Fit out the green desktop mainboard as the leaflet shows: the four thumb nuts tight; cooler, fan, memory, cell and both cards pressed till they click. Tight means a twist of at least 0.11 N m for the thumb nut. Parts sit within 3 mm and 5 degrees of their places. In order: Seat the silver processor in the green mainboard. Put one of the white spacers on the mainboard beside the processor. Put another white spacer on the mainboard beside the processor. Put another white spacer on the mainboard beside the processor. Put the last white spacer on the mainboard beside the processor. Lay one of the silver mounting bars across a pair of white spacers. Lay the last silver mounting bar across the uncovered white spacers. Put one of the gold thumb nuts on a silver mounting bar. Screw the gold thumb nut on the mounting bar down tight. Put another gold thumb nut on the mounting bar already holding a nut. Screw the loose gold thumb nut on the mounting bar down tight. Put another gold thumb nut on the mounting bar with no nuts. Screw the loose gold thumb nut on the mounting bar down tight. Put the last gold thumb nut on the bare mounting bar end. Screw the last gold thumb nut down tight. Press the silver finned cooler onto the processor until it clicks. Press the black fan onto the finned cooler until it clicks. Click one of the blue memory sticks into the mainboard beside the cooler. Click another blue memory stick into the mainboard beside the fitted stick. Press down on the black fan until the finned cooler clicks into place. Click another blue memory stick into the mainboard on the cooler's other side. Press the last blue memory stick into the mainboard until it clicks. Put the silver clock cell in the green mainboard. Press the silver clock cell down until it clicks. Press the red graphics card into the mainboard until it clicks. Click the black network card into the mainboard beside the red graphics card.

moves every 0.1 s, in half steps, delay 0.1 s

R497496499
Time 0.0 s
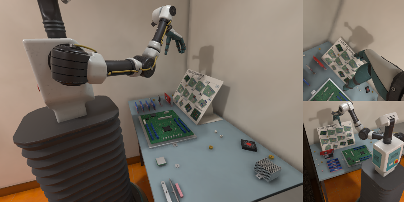C524 R535521479500600500587500550096t515488623i521606624m504606625r487607622l472604602e488530416

R496490500
R496476500e499478498
R496458500e498458496
R497440499e497442495
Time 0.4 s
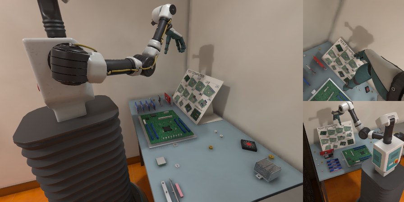C524 R535519479499600500587500550096t515488623i521606624m504606625r487607622l472604602e488529416

R497440499e500440496
R498448501e500444496
R498454501e498452496
R498468501e495464498
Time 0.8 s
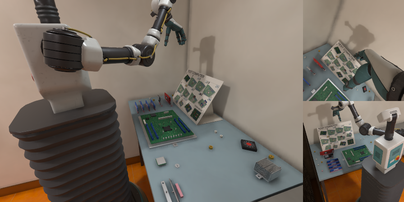C524 R535508478500600500587500550096t515488623i521606624m504606625r487607622l472604602e488517415

hold
R496498502
hold
hold
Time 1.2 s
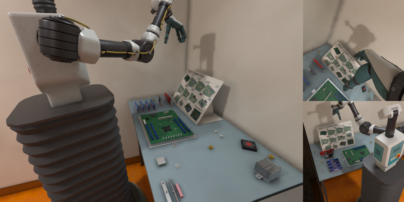C524 R535506479499600500587500550096t515488623i521606624m504606625r487607622l472604602e487512415

hold
hold
Rm500498500
Ri498500500m500481499r500489501l500498501
Ri496500500m500456485r500458494l502476507
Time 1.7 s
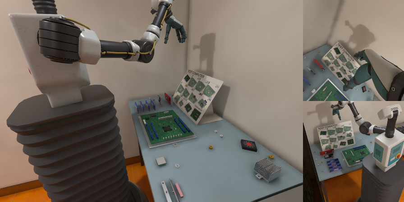C524 R535505479500600500587500550096t515488623i521606624m504606625r487607622l472604602e487513415

Ri495500500m502445462r502437467l506446496
Rm502460457r503451448l507440468
Ri498500500m502484470l505463455
Rm501496488l501490466
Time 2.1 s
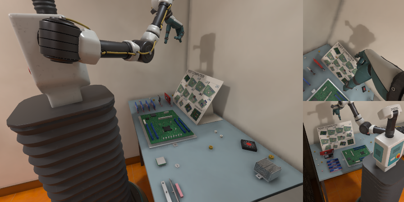C524 R535505479500600500587500550073t515488623i516604624m505547590r489543590l477549597e487513415

Rm500499494l500500486
Rm500500495r500500495l500501494
hold
R500500500500502500500
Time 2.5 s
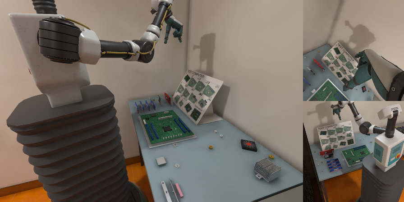C524 R535505479500600500587500550072t515488623i515605624m506543576r490540569l478538562e487512415

R504504498503504501500
R507512497505508502500
R511518495506510504500
R515524495506514504500
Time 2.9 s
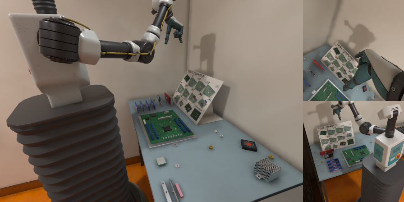C524 R536507478499600502588500547072t515488623i515606624m506544574r490540566l479539560e488514415

R519528493508516503500
R523538489511520504500
R527544487513524505500
R530550484514526507500
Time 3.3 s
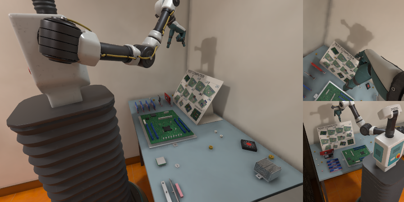C524 R540513477497600508593500538072t515488623i515606624m506544574r490540566l479539560e488519413

R533556482514530507500
R535564476516532506500
R536568474519536507500
R536574469519536507500
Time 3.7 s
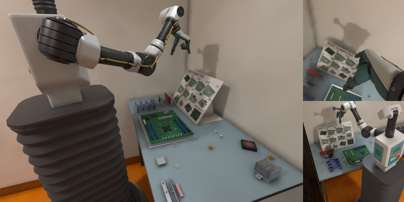C524 R547524474495598519598501519072t515488623i515606624m506544574r490540566l479539560e488527409

R536578465519540507500
R536586459520542504500
R535590452521544503500
R531594445521544503500
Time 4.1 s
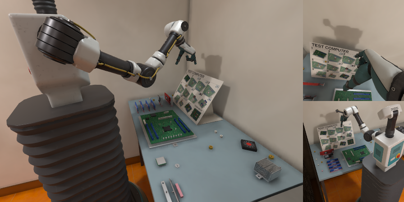C524 R555540468498594533600505493072t515488623i515606624m506544574r490540566l479539560e487539402

R531596439521546503500
R526598434523548502500
R521598428524548500500
R516598422523548498500
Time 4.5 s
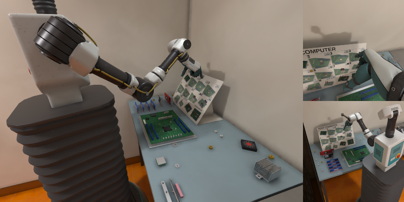C524 R562559456508588546593510464072t515488623i515606624m506544574r490540566l479539560e484553393

R512594414523548493500
R516584408524546484500
R523566405520538473500
R531540412513526458500
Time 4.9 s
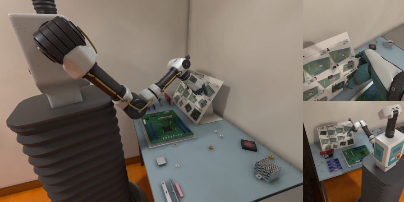C524 R566577440528579554577515438072t515488623i515606624m506544574r490540566l479539560e476566379

R534514428503512450500
R531494450494498445500
R526482466486490447500
R516480477481484447500
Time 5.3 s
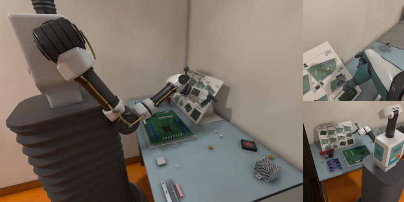C524 R574582425556564553572494431072t515488623i515606624m506544574r490540566l479539560e468574367

R507480486479480448500
R497480495477476447500
R491474504477472447500
R485464514477470447500
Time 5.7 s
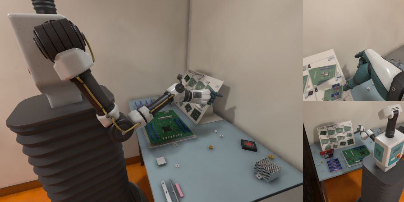C524 R577578421569549554573460444072t515488623i515606624m506544574r490540566l479539560e463577359

R482450527479466446500
R480436536480464445500
R479426543484462448500
R475420550484458448500
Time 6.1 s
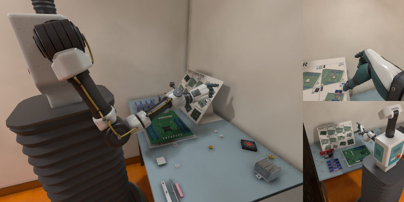C524 R574569426571533563562429468072t515488623i515606624m506544574r490540566l479539560e461578355

R470422554483456451500
R466430554480452454500
R460444550477452460500
R457460545472454465500
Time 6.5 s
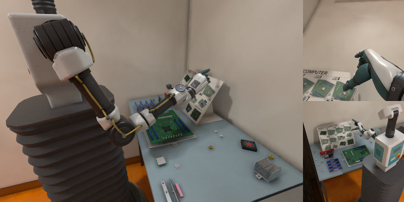C524 R569555437559520579540409493072t515488623i515606624m506544574r490540566l479539560e466576355

R455478539467456469500
R457494530463458473500
R459506522461460479500
R463516511458462482500
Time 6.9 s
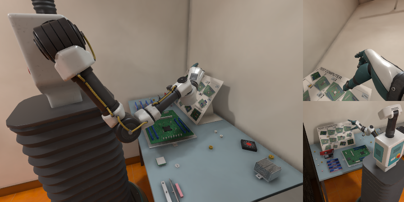C524 R560551445538527588518404522072t515488623i515606624m506544574r490540566l479539560e472574356

R469526504456466486500
R476532492455470488500
R481534484454474493500
R485536474454476496500
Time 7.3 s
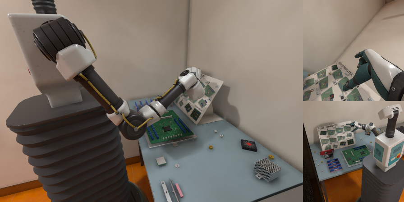C524 R553557445522550584500414551072t515488623i515606624m506544574r490540566l479539560e477571356

R489536468451480499500
R493536461452484501500
R495532458454488502500
R497530453456492501500
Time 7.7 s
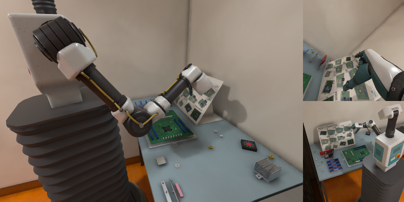C524 R551566439512574566490434575072t515488623i515606624m506544574r490540566l479539560e482568356

R500524449457494503500
R502520448458496505500
R504516447461498506500
R502512448465500506500
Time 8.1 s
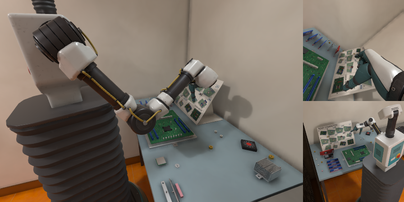C524 R551572428508590543488458590072t515488623i515606624m506544574r490540566l479539560e486566356

R502510448467502505500
R500504453469502506500
R502502457471502505500
R499500461476504505500
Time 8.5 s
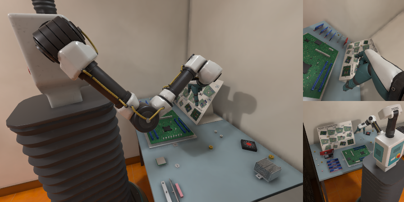C524 R552575417504598522490479597072t515488623i515606624m506544574r490540566l479539560e488564356

R499500465479504503500
R499496470481504502500
R499496474484502503500
R499496479488502503500
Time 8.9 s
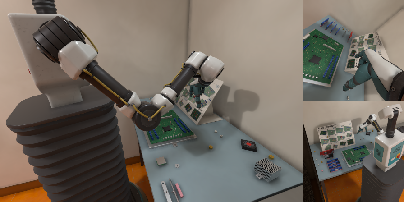C524 R553576409502600507493493599072t515488623i515606624m506544574r490540566l479539560e490563356

R499498483490502503500
hold
R496496497
hold
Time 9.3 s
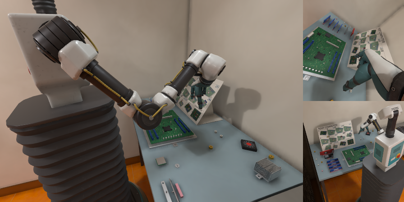C524 R553576405500600500494500600072t515488623i515606624m506544574r490540566l479539560e491562356

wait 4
R495494503
hold
hold
hold
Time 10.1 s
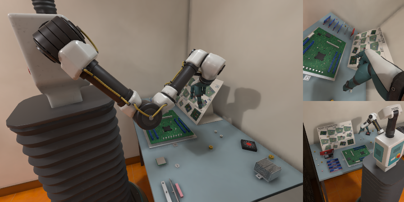C524 R552575405500600500494500600072t515488623i515606624m506544574r490540566l479539560e491562356

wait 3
R503494483500502500500t500511502i500489502
R510490462500504500500
R522486434500506500500t500514501i500487501
R528486415500508500500t500510500i500489500
R534484399500510500500t500508499i500490499
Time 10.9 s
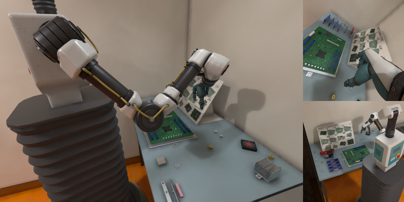C524 R554574399500600500496500600054t515500625i515593626m506544574r490540566l479539560e492561349

R537482391500510500500t500509499i500491499
R538480389499510498500t500505500i500496500
R538480389499510498500t501520498i501480498m500500498r500501498l500500498
R538480389500510500500t500504500i500495500m500499500r500501500l500500499
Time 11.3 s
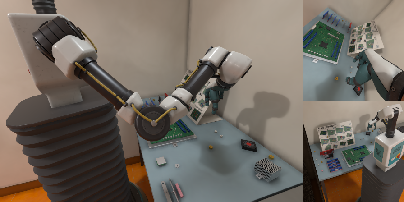C524 R562572378500600500503500600037t515511624i515581625m506544574r490540566l479539560e496553328

R539482386500510500500t501517497i501485497m500500498r500500498l500500498
R539482386500512500500t499493501i499510501m500500501r500500501l501500501
R538482389499512498500
R538480393500510500500l500500501
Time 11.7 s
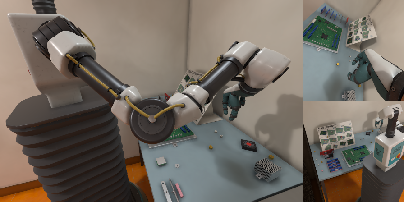C524 R570569356500600500510500600018t516524623i516569624m506543573r490540565l479539558e497543313

R534482399500508500500m500500501
R526484421500508500500
R518488440
R509492467
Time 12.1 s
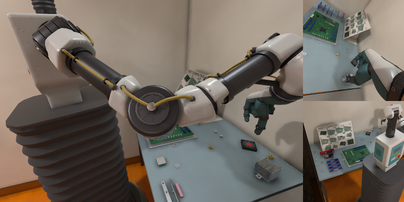C524 R577566336500600501516499599033t515514625i515580625m506543574r490541566l478539559e499534307

hold
hold
R496496502
hold
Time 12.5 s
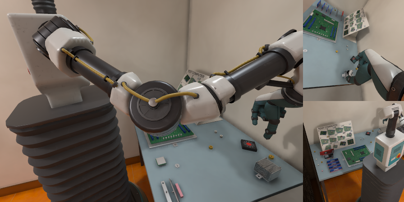C524 R578565331500600500517500599033t515514625i515580625m506543574r490541566l478539559e500533307

hold
hold
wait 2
R487506515499508498500
R477516531499516498500
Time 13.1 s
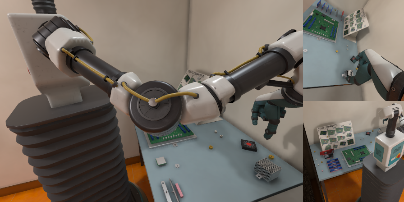C524 R578565331500600500517500599033t515514625i515580625m506543574r490541566l478539559e500533307

R462532549500524500500
R451540564500530500500
R437550572500536500500
R426554573502540499500
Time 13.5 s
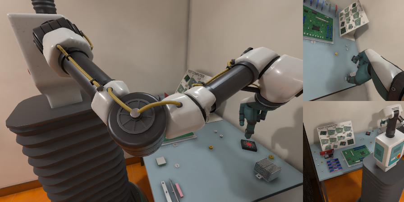C524 R571573341500600499534501594033t515514625i515580625m506543574r490541566l478539559e491535299

R417558568502540499500
R412560562502540499500
R406560554502540499500
R402558545504540498500
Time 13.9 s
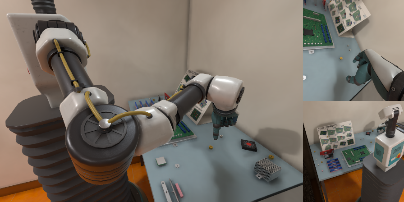C524 R556585354501600499558500582033t515514625i515580625m506543574r490541566l478539559e478536289

R397558536504540498500
R395556526502542499500
R393554518500542500500
R392552510499542498500
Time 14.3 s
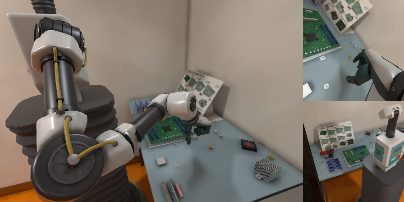C524 R536596360502600501578498563033t515514625i515580625m506543574r490541566l478539559e462547288

R392550501499540498500
R391550495500540500500
R398548491500538500500
R412544493500534500500
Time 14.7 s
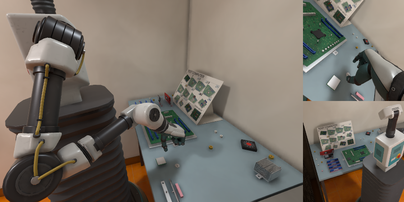C524 R514606360503600501592497539033t515514625i515580625m506543574r490541566l478539559e430565301

R441542497498524501500
R469538499498514501500
R491524500
R498510501
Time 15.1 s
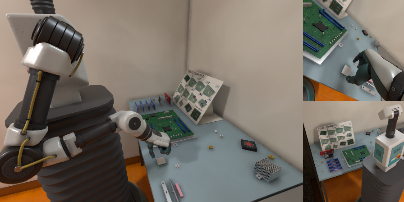C524 R503614359503600501597497525033t515514625i515580625m506543574r490541566l478539559e408569317

R501500502
hold
hold
hold
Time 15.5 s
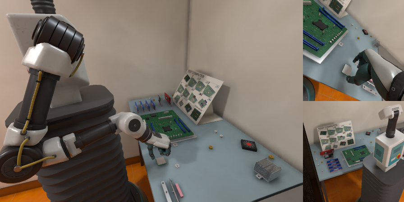C524 R503615359503600501597497525033t515514625i515580625m506543574r490541566l478539559e407569317

hold
R504498505
hold
hold
hold
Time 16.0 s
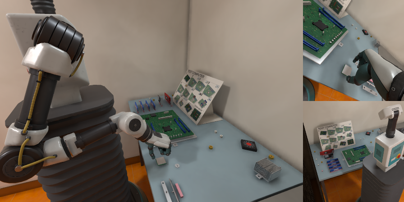C524 R504615359503600501597497525033t515514625i515580625m506543574r490541566l478539559e407569318

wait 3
R501502502
R501506502
R499508503
R499508503500502500500
R499508503
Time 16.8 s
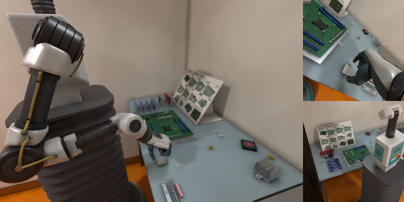C524 R504616359503600501597497525033t515514625i515580625m506543574r490541566l478539559e407569318

R500510504
R500510504
R499510503
R499510503
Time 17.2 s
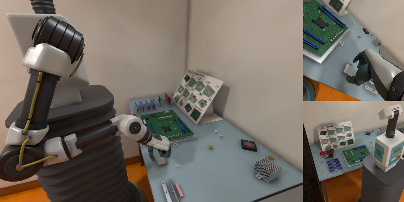C524 R504618359503600501597497524033t515514625i515580625m506543574r490541566l478539559e407569319

R499510503
R501510502
R501508502
R501508502
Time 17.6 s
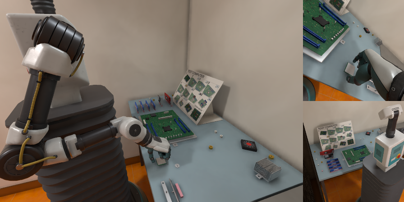C524 R503621359503600501597497524033t515514625i515580625m506543574r490541566l478539559e406569320

R499508503
R501510502
R501510502
R502510504
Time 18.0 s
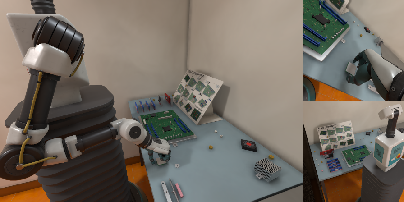C524 R503623359503600501597497524033t515514625i515580625m506543574r490541566l478539559e406570320

R500510504
R499510503
R500498500
R500498500
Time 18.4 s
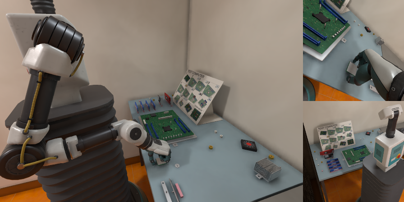C524 R504624359503600501597497524034t514513625i515580625m506543574r490541566l478539559e406570320

Rt501499500
hold
hold
hold
R500494504
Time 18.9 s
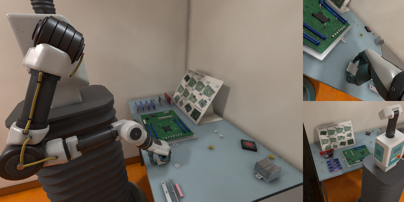C524 R503624359503600501597497524034t515513625i515580625m506543574r490541566l478539559e406570320

R500492504499502498500t500505500i500495500
R500492504
R499494503500502500500t500505500i500495500
Rt500504500i500495500
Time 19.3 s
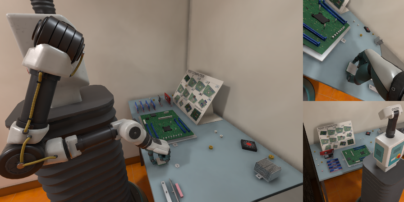C524 R503623359503600500597497523028t515517625i515576625m506543574r490541566l478539559e405570321

Rt500504500i500495500
Rt500504500i500494500
Rt500505500i500497500
Rt500503499i500496499
Rt500507498i501492498m500500497r500500497l501500498
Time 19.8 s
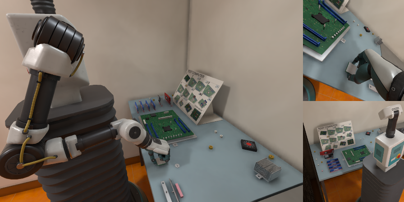C524 R503623359503600501597497523022t515521625i515572626m506543574r490541566l478539559e406570321

Rt500508498i501491498
Ri501493499m500500497r500500497l501500497
Rm500500497r500500497
Rm500500497l500500498
Rt501506499m500500497r500500497l500500498
